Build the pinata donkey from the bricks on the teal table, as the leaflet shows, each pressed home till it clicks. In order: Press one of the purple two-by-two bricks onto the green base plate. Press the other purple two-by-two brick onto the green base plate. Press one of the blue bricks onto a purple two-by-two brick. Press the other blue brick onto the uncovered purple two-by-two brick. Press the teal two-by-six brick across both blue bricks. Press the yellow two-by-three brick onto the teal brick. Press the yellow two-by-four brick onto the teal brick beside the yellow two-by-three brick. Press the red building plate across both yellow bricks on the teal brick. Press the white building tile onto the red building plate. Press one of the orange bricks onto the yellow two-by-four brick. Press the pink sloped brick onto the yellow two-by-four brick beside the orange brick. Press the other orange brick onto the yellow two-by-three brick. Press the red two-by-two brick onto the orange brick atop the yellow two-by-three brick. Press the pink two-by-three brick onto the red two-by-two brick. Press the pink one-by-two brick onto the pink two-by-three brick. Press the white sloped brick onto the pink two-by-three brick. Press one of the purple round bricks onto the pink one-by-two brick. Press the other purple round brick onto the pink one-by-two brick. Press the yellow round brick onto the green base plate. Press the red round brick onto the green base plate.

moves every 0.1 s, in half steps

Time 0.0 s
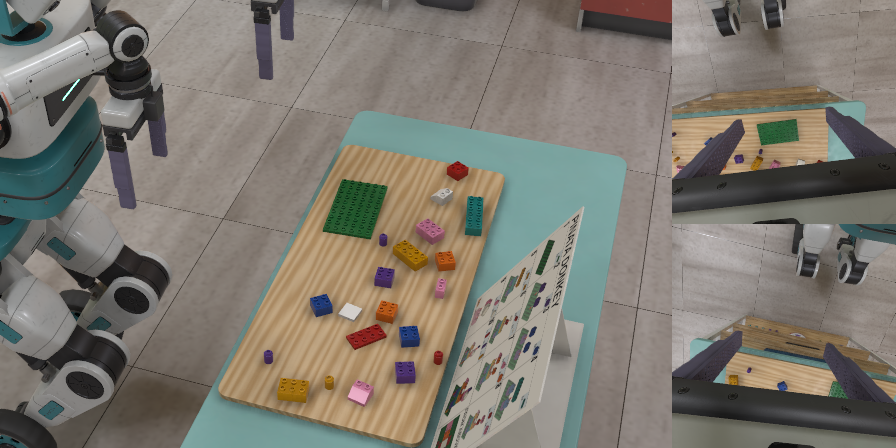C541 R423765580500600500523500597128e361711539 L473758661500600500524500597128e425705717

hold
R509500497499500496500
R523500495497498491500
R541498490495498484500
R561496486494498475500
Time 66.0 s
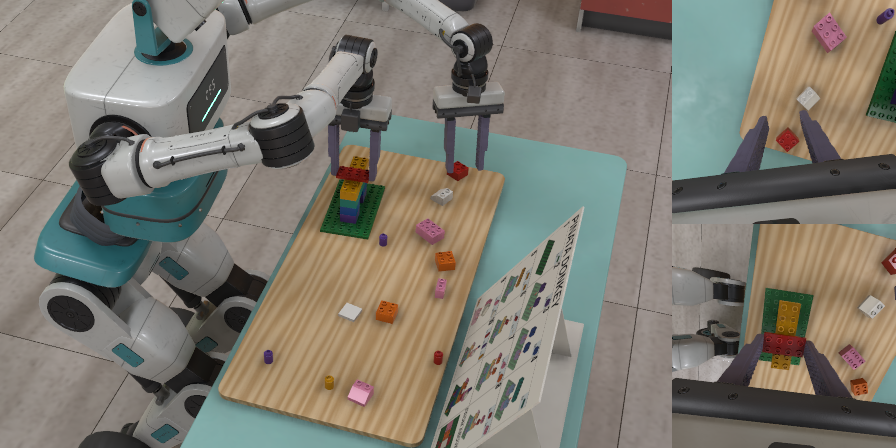C541 R509811640500600500597500476063e480737571 L565820656502599486401500486049e508740714

R497518497
R497522497
R496524494
hold
hold
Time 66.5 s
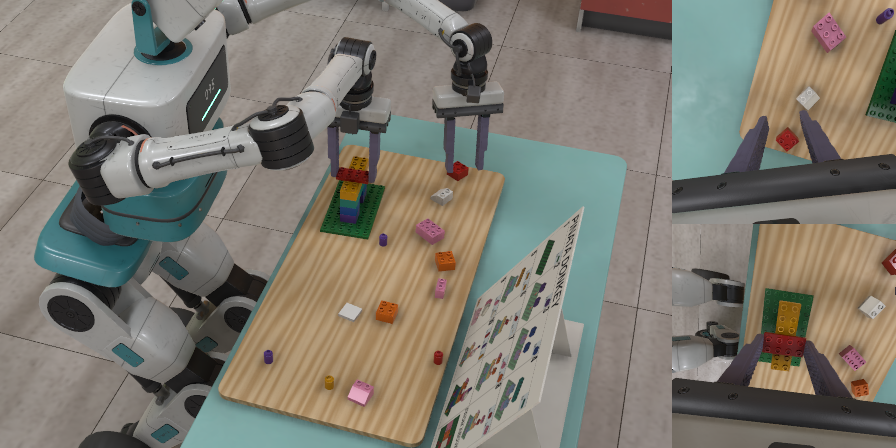C541 R509812640500600501597500476063e480737570 L564819656502599486401500486049e508740714

R497512497
R498502499
R498500499
R498500499500500500510
hold
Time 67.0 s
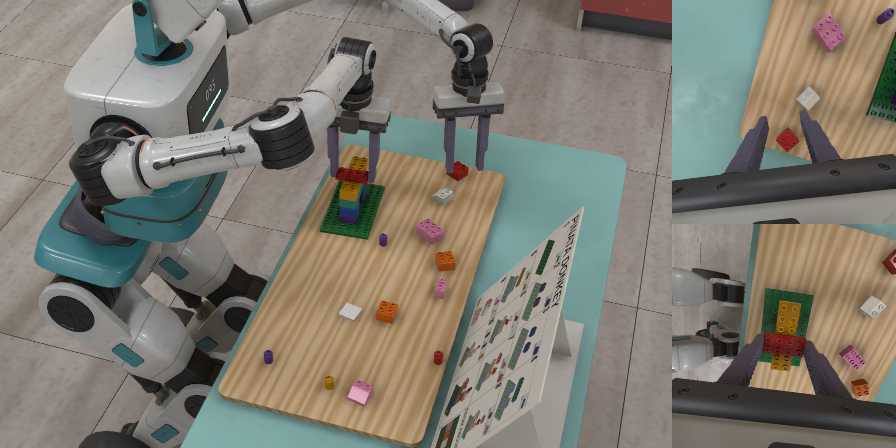C541 R509812640500600501597500476063e480737570 L565820656502599486401500486049e508740714

hold
hold
hold
hold
R500498500
R501482496
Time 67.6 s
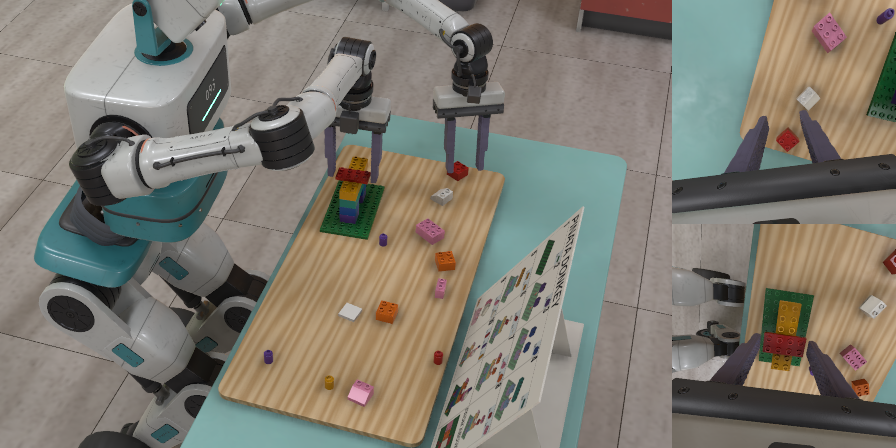C541 R509811640500600500597500476073e480737570 L565820656502599486401500486049e508740714

R501468485500502500500
R499472451500506500500e486478460
R497486413499510502476
R497500387499512502500
R496510379500512500500
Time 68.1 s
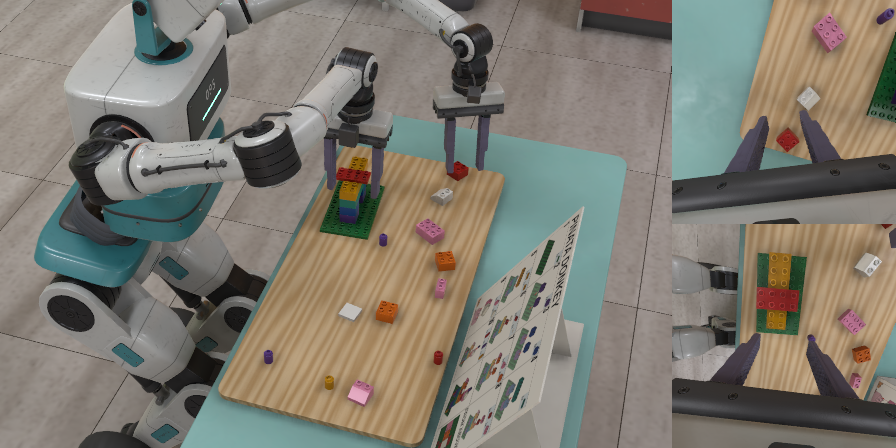C541 R509807620500600501595500469067e476734556 L565820656502599486401500486049e508740714

R494514376500512500500
R494518376497514501500
R494524378497514501500e447512417
R495526380499512502500e445514425
R496530385499512502500
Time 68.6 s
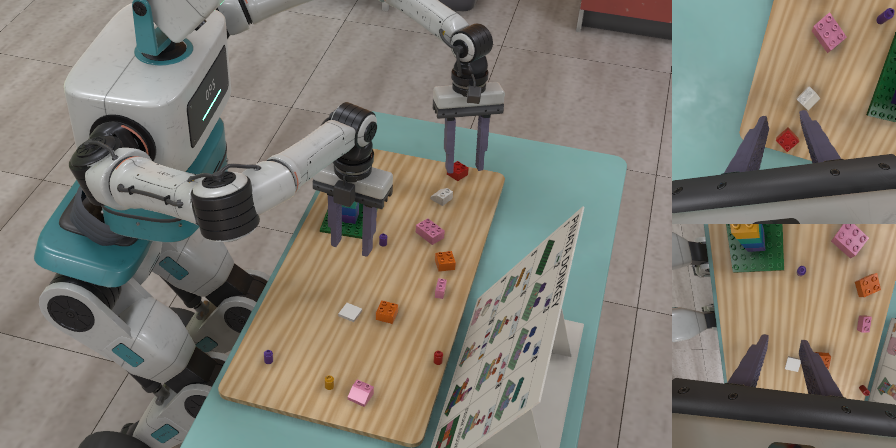C541 R508813586500600501591501458049e462738530 L565820656502599486401500486049e508740714

R495536393497512501500
R496542415498510499500
R497546438498506499500
R499542466
R499532489
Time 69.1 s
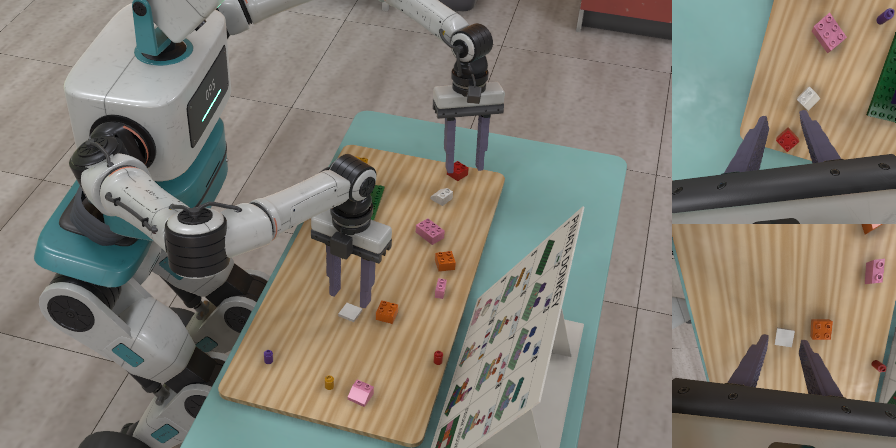C541 R507824569500600500588500452049e452745519 L565820656502599486401500486049e508740714

R501518498500502500500
R500508500
hold
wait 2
R500500500
R500504500
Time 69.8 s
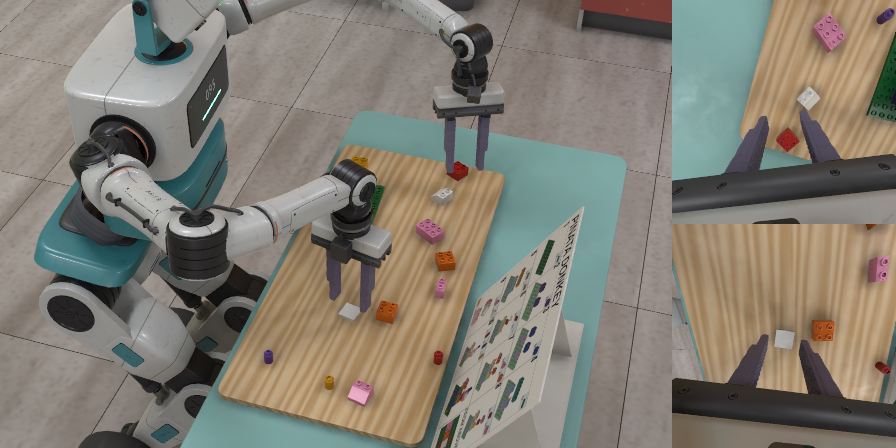C541 R507826569500600500587500452049e453746519 L565820656502599486401500486049e508740714

R502516501
R502530501
R500532500
R498524499
R500512500
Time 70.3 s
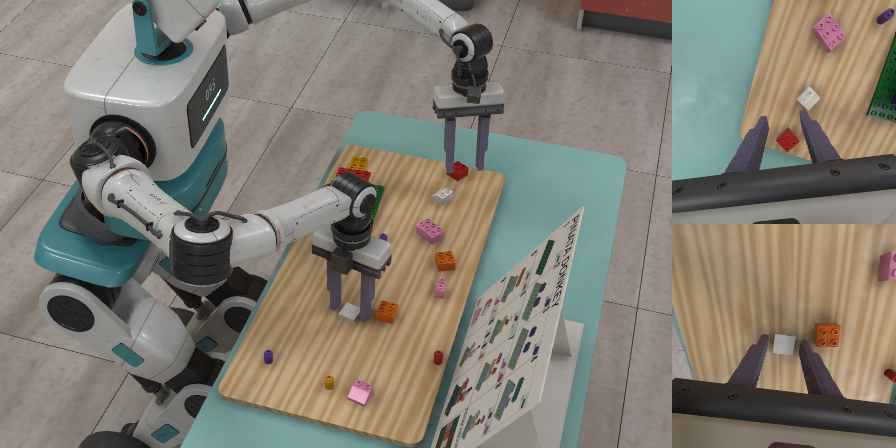C541 R507832569500600500587500452049e454749519 L565820656502599486401500486049e508740714

hold
hold
R500500500500500500472
hold
R500502500
hold
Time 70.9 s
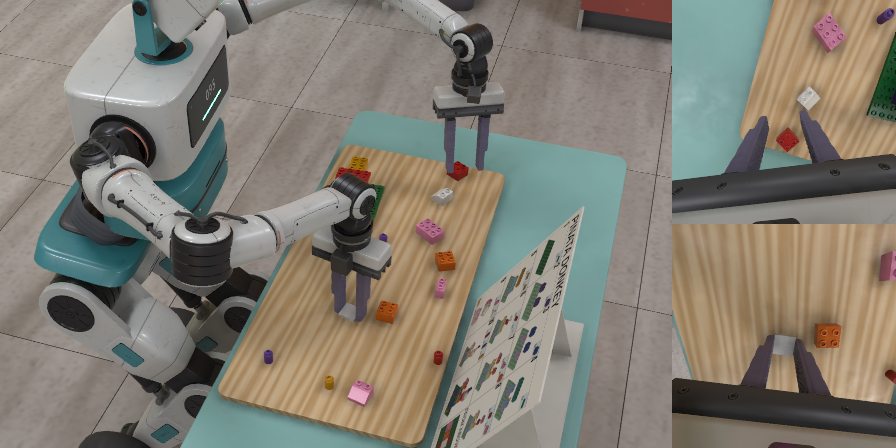C541 R507832569500600500587500451031e454749519 L565820656502599486401500486049e508740714

hold
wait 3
R499480502
R499460508500504500500e500472506
R503444537500520500500e515464520
R505438569500536500500
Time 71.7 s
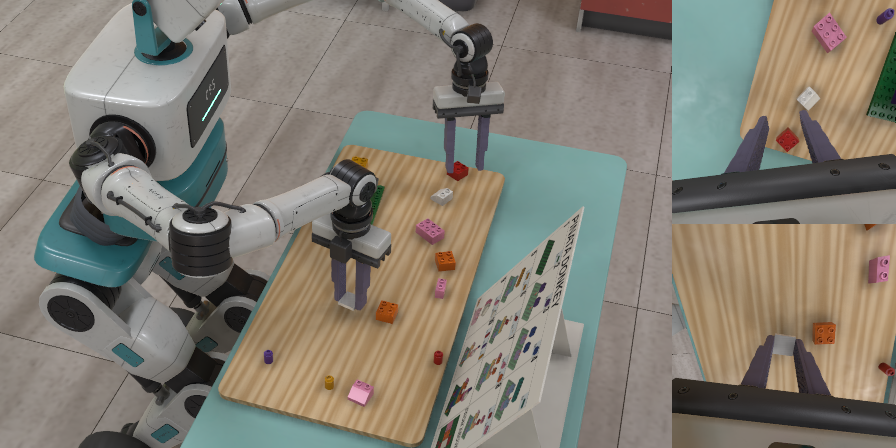C541 R507825572500600500584500446031e454744521 L565819656502599486401500486049e508740714

R505442594499550502500
R504452609500558500500
R504462617500562500500
R505466620500562500500e550462586
R505470620500562500500
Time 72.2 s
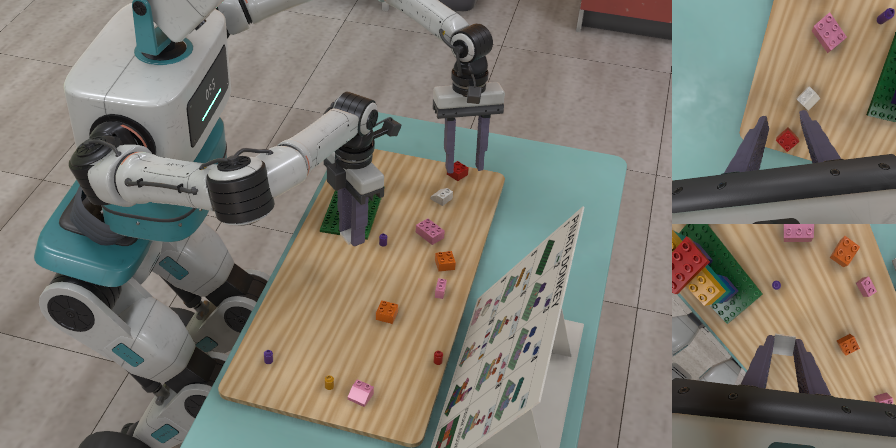C541 R508812602499600500545500411031e468735540 L565820656502599487401500486049e508740714

R506470618501562498500
R506474616501562498500
R506478611501560498500
R504484596503552499500
R504490579503542499500
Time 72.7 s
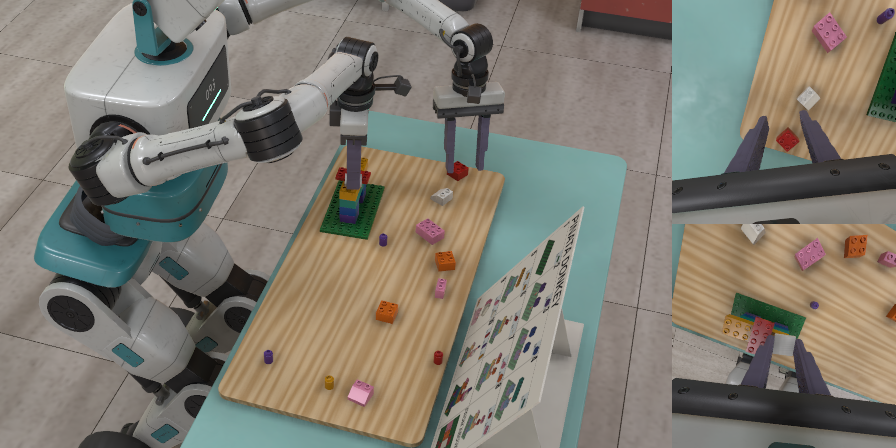C541 R509806632500600499492499400031e476728566 L565820656502599486401500486049e508740714

R502500553501528498500
R500508532500518500500
R502510513
R501510503
hold
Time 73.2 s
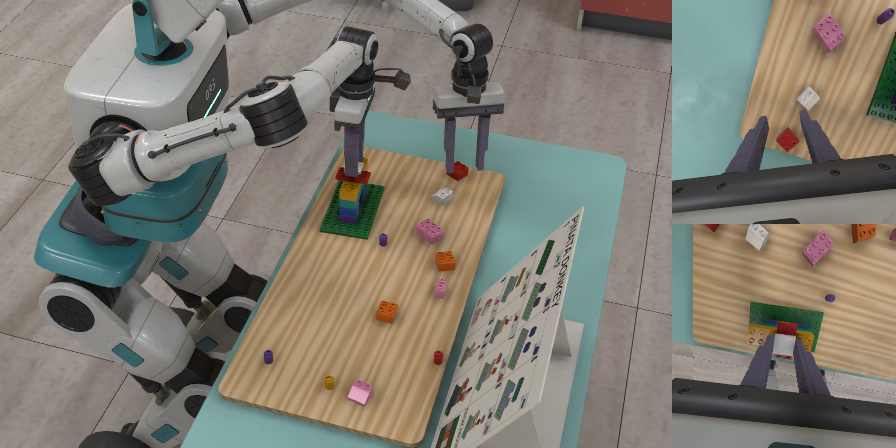C541 R509807640499600500476500403031e477729573 L565820656502599486401500486049e508740714

R501504498
hold
hold
hold
R498504499
R498508499
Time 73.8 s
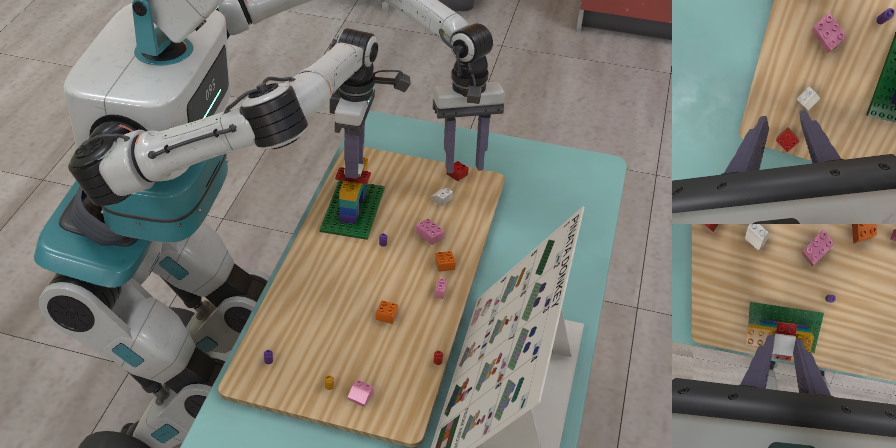C541 R509808640500600500477500403031e477729573 L565820656502599486401500486049e508740714

R498508499
R498506499
R500506500
R500506500
R500506500
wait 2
R499512497
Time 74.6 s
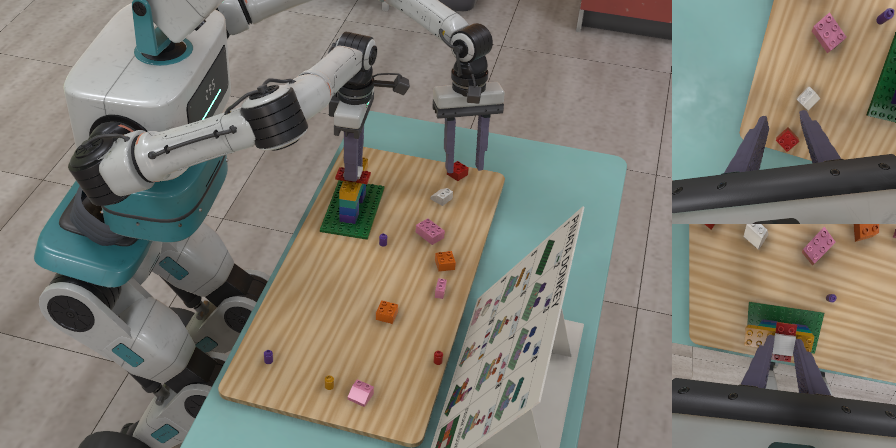C541 R509809640500600500477500403031e478729573 L565820656502599486401500486049e508740714

R499520497
R497524497
R496524494
R496526494
hold
